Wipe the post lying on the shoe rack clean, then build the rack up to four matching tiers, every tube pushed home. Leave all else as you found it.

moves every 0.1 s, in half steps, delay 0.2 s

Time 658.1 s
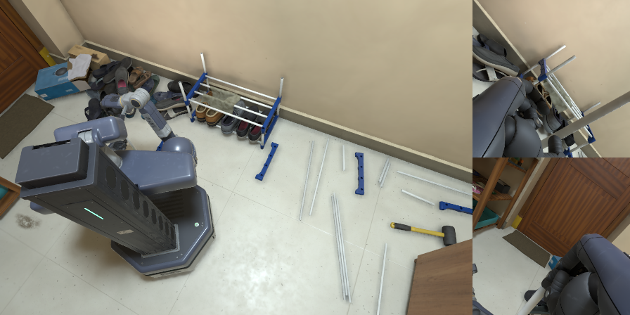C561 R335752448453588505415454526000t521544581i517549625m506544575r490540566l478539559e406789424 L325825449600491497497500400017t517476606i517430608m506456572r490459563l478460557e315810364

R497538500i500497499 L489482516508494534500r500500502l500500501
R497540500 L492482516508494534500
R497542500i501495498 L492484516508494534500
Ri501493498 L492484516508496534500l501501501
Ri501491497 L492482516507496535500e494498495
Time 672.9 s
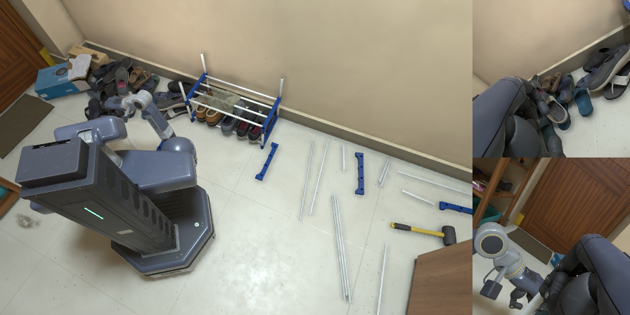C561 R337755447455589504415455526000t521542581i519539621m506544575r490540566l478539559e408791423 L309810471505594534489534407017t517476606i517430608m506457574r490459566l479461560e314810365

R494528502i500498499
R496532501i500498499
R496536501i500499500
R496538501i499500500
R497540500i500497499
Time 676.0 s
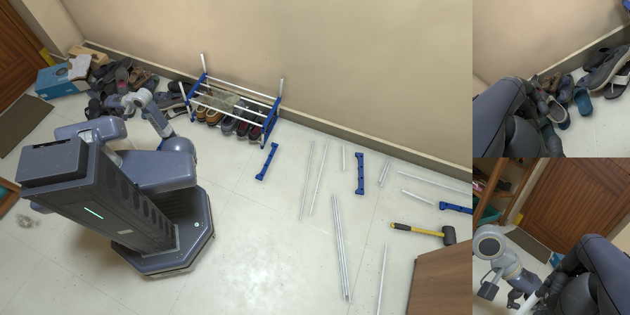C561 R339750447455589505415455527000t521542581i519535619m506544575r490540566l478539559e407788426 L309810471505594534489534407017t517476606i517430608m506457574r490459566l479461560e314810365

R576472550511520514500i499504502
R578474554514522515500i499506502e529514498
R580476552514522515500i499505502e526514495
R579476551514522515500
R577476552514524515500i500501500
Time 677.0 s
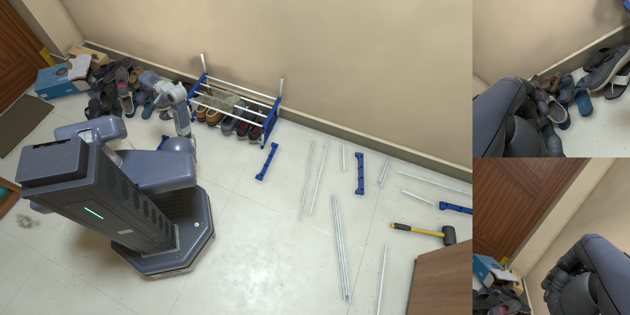C561 R378733476443569544444428542000t522544581i517548624m506544575r490540566l478539559e421791428 L309810471505594534489534407017t517476606i517430608m506457574r490459566l479461560e314810365

R569478548514520515500
R556482538511518512500
R538488527508514507500
R521494514
R508498504501502502500
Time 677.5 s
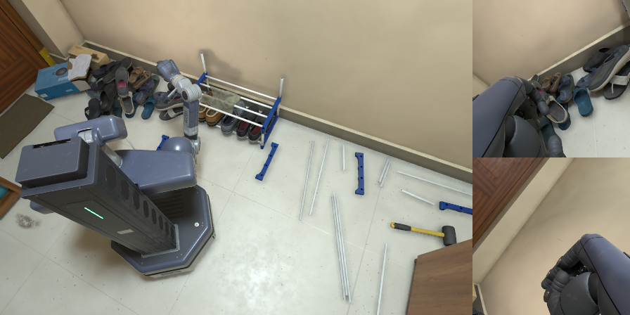C561 R397727490445556563463417541000t522544581i517548624m506544575r490540566l478539559e426792427 L309810471505594534489534407017t517476606i517430608m506457574r490459566l479461560e314810365

hold
hold
hold
hold
R498498497
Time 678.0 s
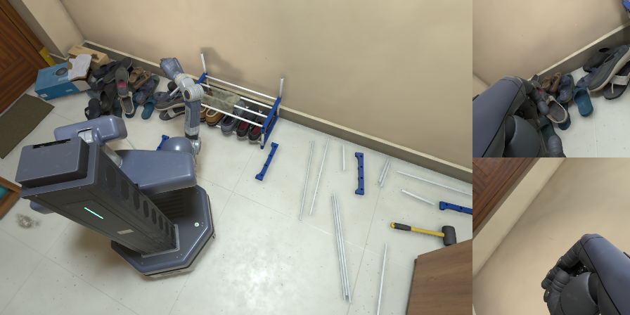C561 R400726492447554565465416541000t522544581i517548624m506544575r490540566l478539559e426792427 L309810471505594534489534407017t517476606i517430608m506457574r490459566l479461560e314810365

hold
R499500498
hold
hold
hold
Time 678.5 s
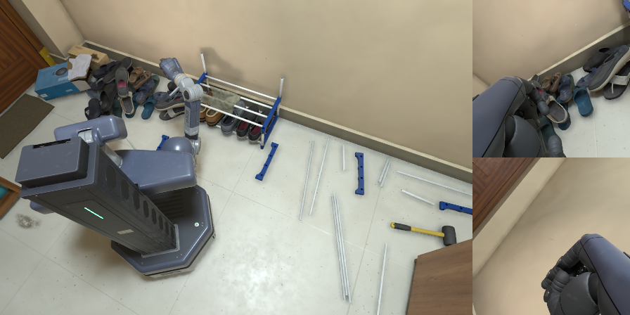C561 R400726492447554565465416541000t522544581i517548624m506544575r490540566l478539559e426792427 L309810471505594534489534407017t517476606i517430608m506457574r490459566l479461560e314810365

hold
hold
hold
hold
hold
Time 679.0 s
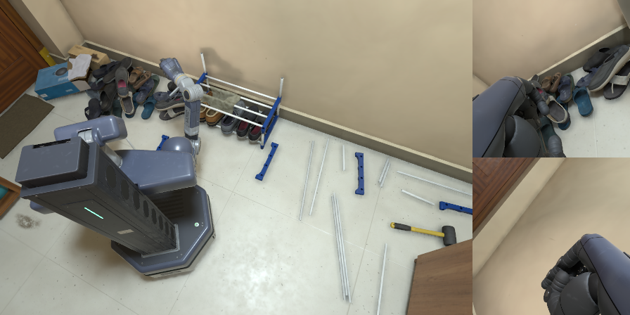C561 R399726492447554565465416541000t522544581i517548624m506544575r490540566l478539559e426792427 L309810471505594534489534407017t517476606i517430608m506457574r490459566l479461560e314810365

hold
hold
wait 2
Rt499501509i498510503
Rt497490531i497529505
Rt495465543i498547502l501500500
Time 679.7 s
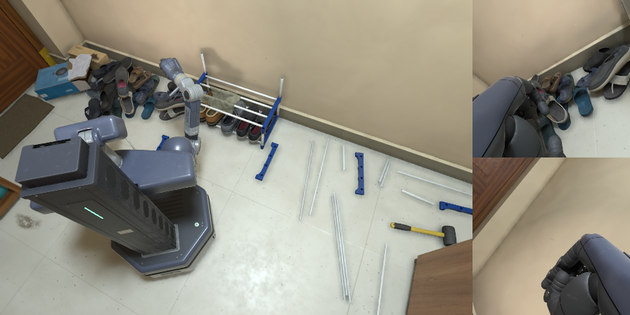C561 R399726492447554565465416541000t522544581i517548624m506544575r490540566l478539559e426792427 L309810471505594534489534407017t517476606i517430608m506457574r490459566l479461560e314810365

Rt494446532i498540498
Rt497453514i501531495
Rt499474500
Rt500490498
hold
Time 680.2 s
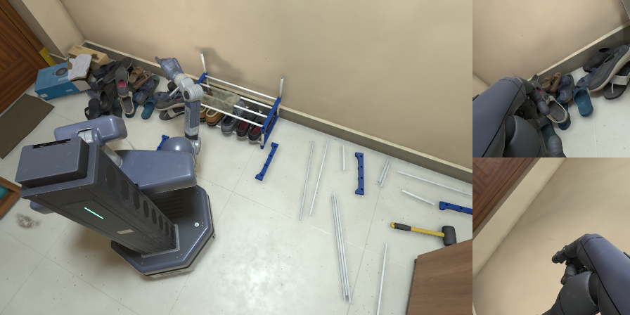C561 R399726492447554565465416541063t515493624i515599626m506544575r490540566l478539559e426792427 L309810471505594534489534407017t517476606i517430608m506457574r490459566l479461560e314810365

hold
L501484502503500500500
L503464500507502500500
L504440502513504498500
L505420504518506497500e474494515
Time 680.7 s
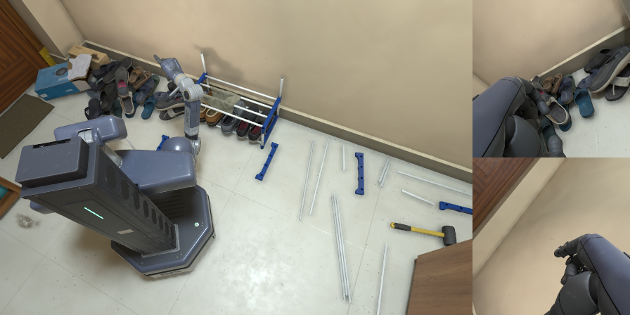C561 R399726492447554565465416541072t515488623i515605624m506544575r490540566l478539560e426792427 L310807471505594535489535407017t517476606i517430608m506457574r490459566l479461560e314810365

L508406504521506494500e467490520
L507402502521506494500e467488523
L507400502522506496500e467486525
L508400504524506495500
L506402505524508495500
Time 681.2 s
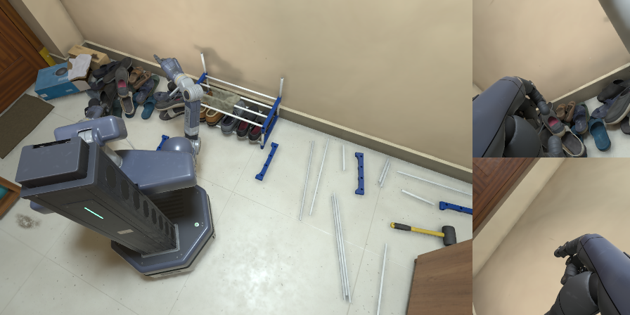C561 R399726492447554565465416541072t515488623i515605624m506544575r490540566l478539560e426792427 L311784473510586551486552416017t517476606i517430608m506457574r490459566l479461560e307807370

L506402505522508496500
L508402504522506496500
L508400504524506495500
L506400505524506495500
L506402505524506495500
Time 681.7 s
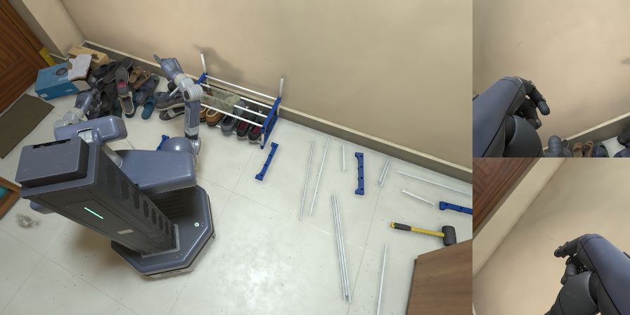C561 R399726492447554565465416541072t515488623i515605624m506544575r490540566l478539560e426792427 L314756475517573567483569429017t517476606i517430608m506457574r490459566l479461560e297801379

L508406504521506494500e468466534
L506414505519506496500
L505436504516504498500
L504458502510504497500
L502478499506502498500
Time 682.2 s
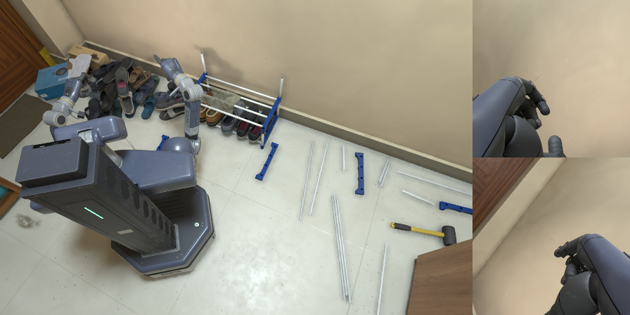C561 R399726492447554565465416541072t515488623i515605624m506544575r490540566l478539560e426792427 L315730477524557578483582445017t517476606i517430608m506457574r490459566l479461560e289792389

hold
hold
L500500500
hold
B499492500
B498479500
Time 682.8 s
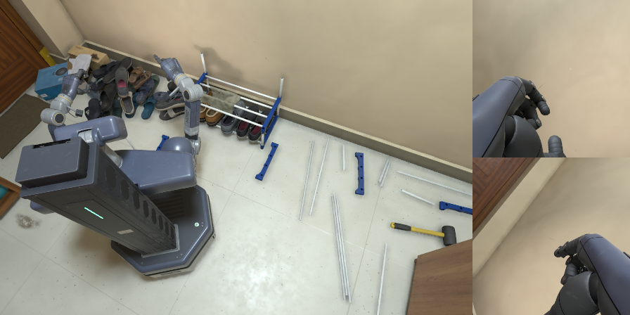C561 R399726492447554565465416541072t515488623i515605624m506544575r490540566l478539560e426792427 L316726477526554580483584448017t517476606i517430608m506457574r490459566l479461560e288790391

B496465500
B495454499
B494447499
B493443499
B493443499
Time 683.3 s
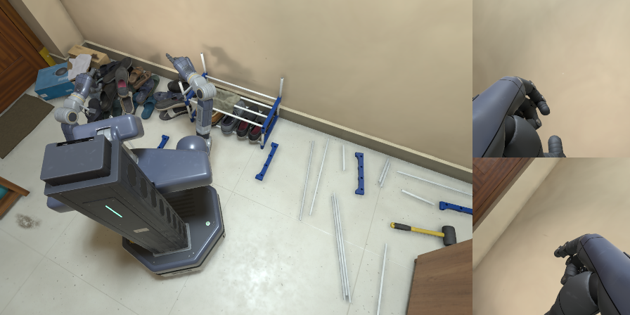C561 R417726493447554565465416541072t515488623i515605624m506544575r490540566l478539560e440792428 L333726479526554580483584448017t517476606i517430608m506457574r490459566l479461560e302790393

B494447499
B495455500
B497466500
B498479500
hold
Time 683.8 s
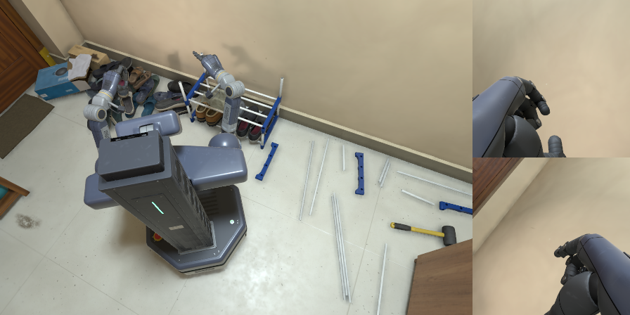C561 R446726495447554565466416541072t515488623i515605624m506544575r490540566l478539560e470792430 L362726481526554580483584448017t517476606i517430608m506457574r490459566l479461560e331790395

hold
hold
hold
hold
hold
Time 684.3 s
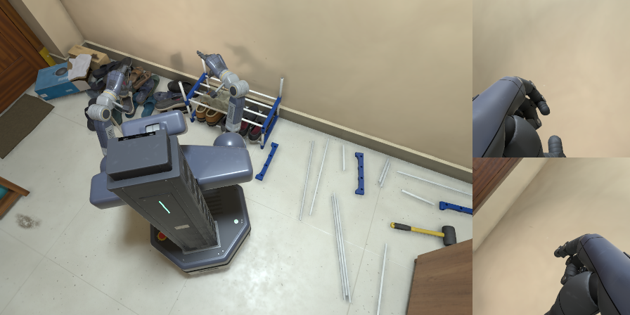C561 R448726495447554565465416541072t515488623i515605624m506544575r490540566l478539560e475792430 L365727481526554580483584448017t517476606i517430608m506457574r490459566l479461560e337790395

hold
R512508506497504502500t500506501i500495501
R525518513491510504500t500512502i500489502
R544532525486516508500t500513501i500489501
R560544533483522510500t500512498i500487495
R570550540478524511500t500510492i500489491
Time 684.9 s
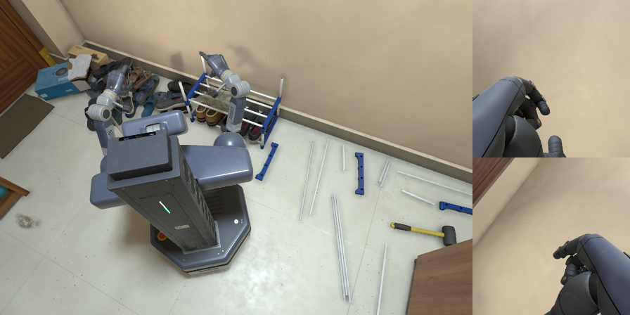C561 R451728497448555565469417545064t515493624i516600625m506544575r490540566l478539560e475793430 L365726481526554580483584448017t517476606i517430608m506457574r490459566l479461560e337790395

R571552541477526513500t500512486i501487483
R571552541477528513500t500511485i500489487
R571554541477528513500t501512489i501490492
R573554540477526513500t501512494i501490497
R573554537478526511500t501508497i501494499
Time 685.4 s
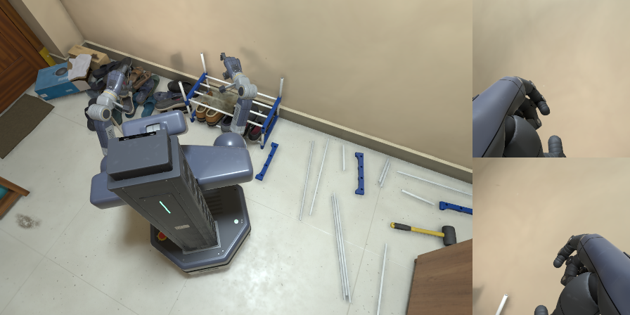C561 R470742508457563564490426566033t516513612i516578610m506544575r490540566l478539560e478796426 L365726481526554580483584448017t517476606i517430608m506457574r490459566l479461560e337790395

R576556530478528511500t500503499i500495500
R577560519480530510500i500497500
R577562509482530509500
R580566502482530509500t500503500
R581568501483528510500t500501500
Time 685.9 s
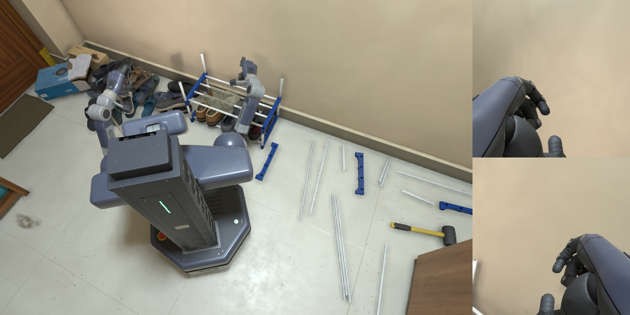C561 R491759517465572560517442579018t517523606i517569608m506544575r490540566l478539560e480797425 L365726481526554580483584448017t517476606i517430608m506457574r490459566l479461560e337790395

R580568500483528510500t501503499i501496499m500500499r500500499l501501499
R582568498481530512500t501502500i500499500m501500500l501500500
R580566500482530509500t501503499i501497499m500500499
R579568495482530509500t500501500i499501500m500500501
R578568486483530508500i500501500
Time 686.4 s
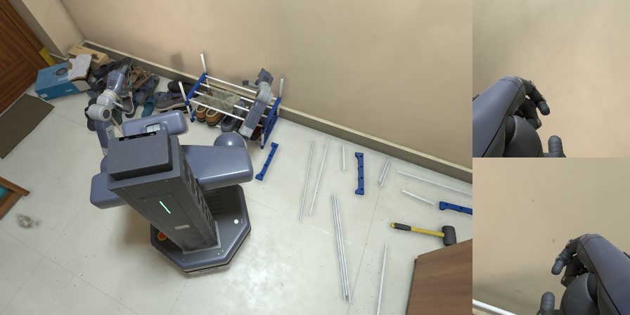C561 R514778517473579556545459579014t517526606i518566607m506543574r490540566l479539559e482800421 L365726481526554580483584448017t517476606i517430608m506457574r490459566l479461560e337790395

R573568477485528506500
R569568468485528506500
R568568461485528506500
R567570459486528505500
R569570458486530505500
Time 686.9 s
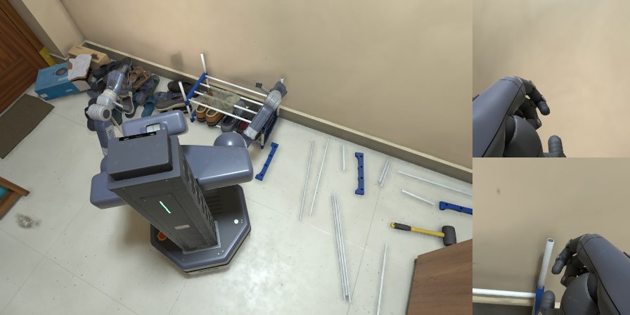C561 R535798513481585549568476569013t517527606i518567607m506543575r490540566l479539559e483801419 L365726481526554580483584448017t517476606i517430608m506457574r490459566l479461560e337790395

R567568459486528505500
R567570459486528505500
R565570456485528506500
R559566448485528504500
R553566440487526502500
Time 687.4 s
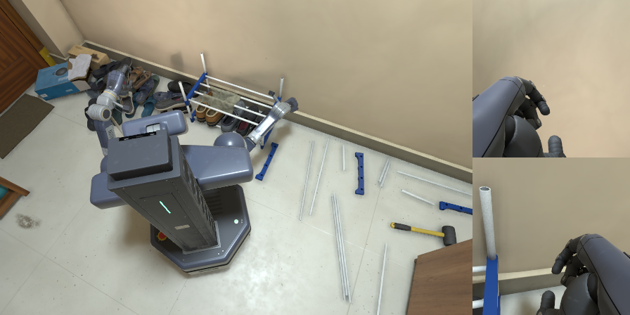C561 R554818501488590541585488551013t517527606i518567607m506543575r490540566l479539559e485802416 L365726481526554580483584448017t517476606i517430608m506457574r490459566l479461560e337790395

R546566435487526502500
R545566431486526501500
R542564430486524501500
R541566429487524502500
R541566429487526502500
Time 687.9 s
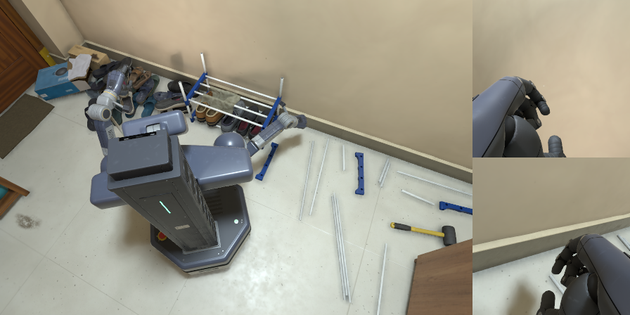C561 R569837484494595531596496529013t517527606i518567607m506543575r490540566l479539559e486804413 L365726481526554580483584448017t517476606i517430608m506457574r490459566l479461560e337790395

R540564430487526502500
R534562426487524500500e503500498
R525562421487522500500
R517562417486522501500
R513560415486522501500
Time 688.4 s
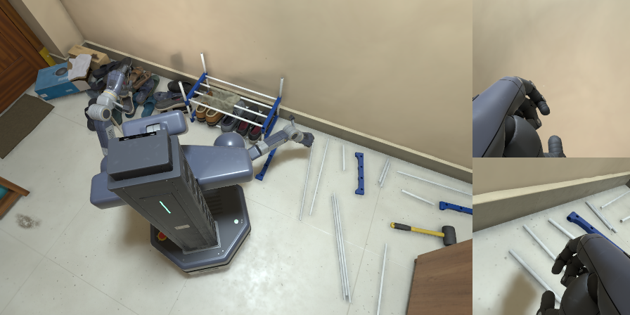C561 R580855464498598520600501506013t517527606i518567607m506543575r490540566l479539559e488805411 L365726481526554580483584448017t517476606i517430608m506457574r490459566l479461560e337790395

R510560414487520500500
R508560414487520500500
R508556418488520501500
R508552424488518501500
R507540440490514500500
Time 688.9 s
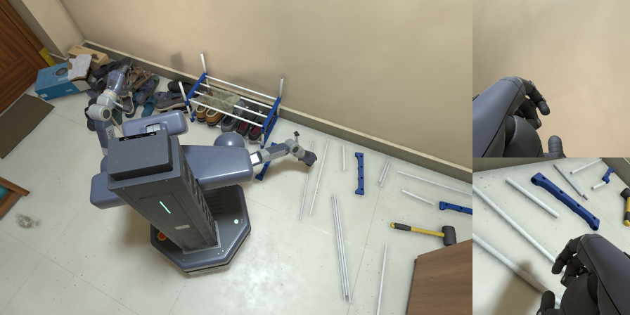C561 R584872440500600507599501485013t517527606i518567607m506543575r490540566l479539559e488807406 L365726481526554580483584448017t517476606i517430608m506457574r490459566l479461560e337790395

R505526461494508499500
R501510482497504500500
R499502496
hold
hold
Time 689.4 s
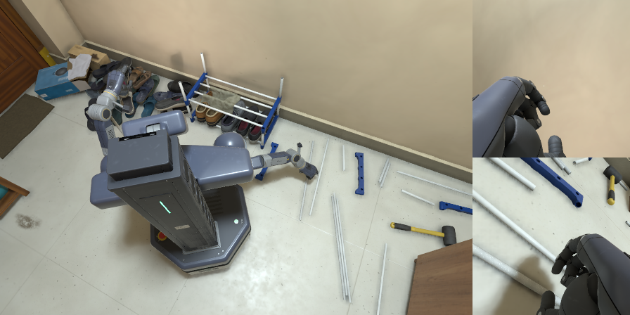C561 R585882426500600500597500475013t517527606i518567607m506543575r490540566l479539559e490807404 L365726481526554580483584448017t517476606i517430608m506457574r490459566l479461560e337790395

hold
hold
R501498502
hold
hold
R500498500
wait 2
R503512498
R505526496
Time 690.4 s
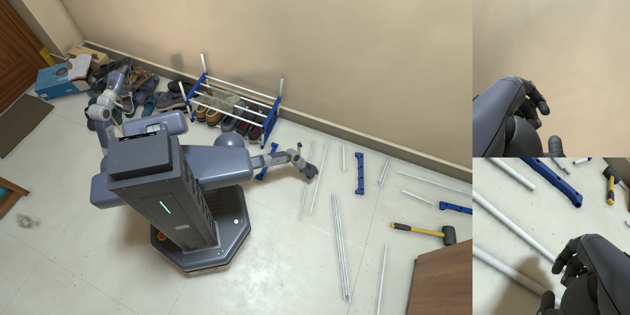C561 R585882426500600500597500475013t517527606i518567607m506543575r490540566l479539559e490807405 L365726481526554580483584448017t517476606i517430608m506457574r490459566l479461560e337790395

R506542495
R509550496
R508548497
R502540499
R500528500
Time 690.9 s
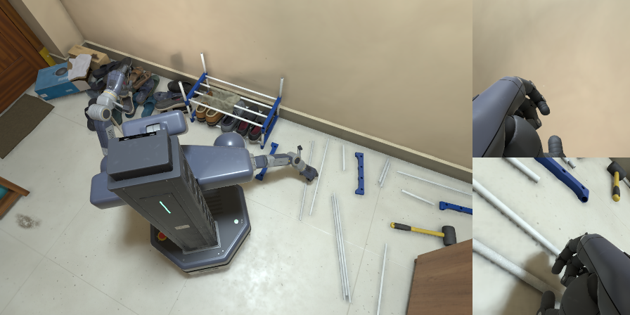C561 R587891425500600500597500475013t517527606i518567607m506543575r490540566l479539559e495805406 L365726481526554580483584448017t517476606i517430608m506457574r490459566l479461560e337790395

R500518500
R500508500
Rt500500501
Rt501504501i500497502
hold
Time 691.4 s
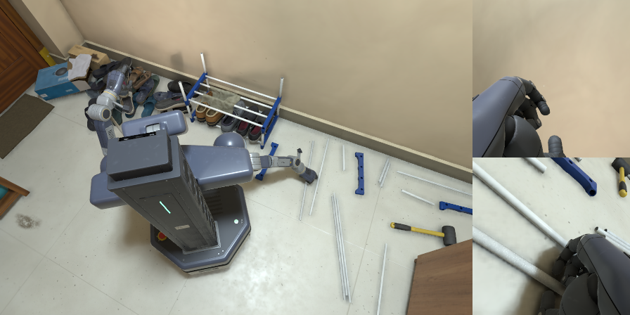C561 R587897425500600500597500475013t517527606i518566606m506543575r490540566l479539559e501804407 L365726481526554580483584448017t517476606i517430608m506457574r490459566l479461560e337790395

Rt501505500i500496501
Ri500495500
Rt500503500
Rt500499500i501495500
Rt500496500
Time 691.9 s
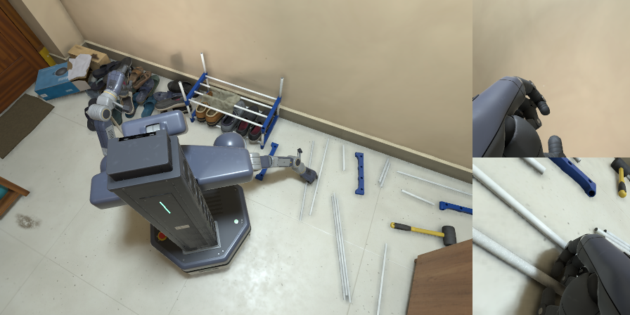C561 R588897425501600501597500474007t518531606i518563607m506543575r490540566l479539559e501804407 L365726481526554580483584448017t517476606i517430608m506457574r490459566l479461560e337790395

Rt500496500i501495500
hold
Ri500496500
Ri500496500
Ri500496500
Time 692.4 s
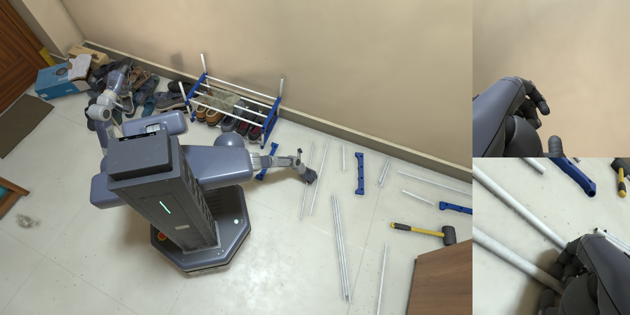C561 R588897425501600501597499474008t518528606i519559607m506543575r490540566l479539559e501804407 L365726481526554580483584448017t517476606i517430608m506457574r490459566l479461560e337790395

Ri501495500
hold
Ri501495500
Ri500495500
hold
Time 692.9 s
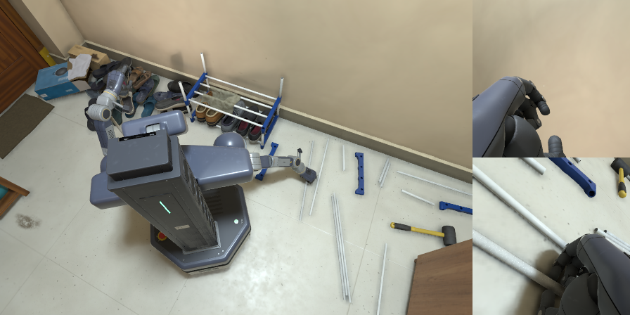C561 R588897425501600501597499474006t518528606i519556608m506543575r490540566l479539559e501804407 L365726481526554580483584448017t517476606i517430608m506457574r490459566l479461560e337790395

Rt500504499i500497498m500500499
Rt501513495i502491494m500500497r500501498l500501498
Rt502519491i504485489r500500497l500500497
Rt502519490i504483488m500500497l501500497
Rt502518490i504481488m500500497r500500497l501500497
